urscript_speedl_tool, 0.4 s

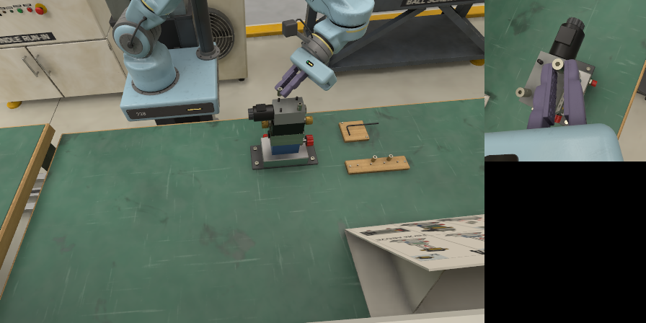R 64 429 480, -70 54 -47, -56 0 83, 9. Base. Camera 654, -5 83 56, 100 5 0

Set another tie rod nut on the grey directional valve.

speedl(in_tool([-0.019, -0.001, 0.017, 0.00, 0.00, 0.00]), a=5)
rq_move(254)
set_base([0.000, 0.000, 0.000])
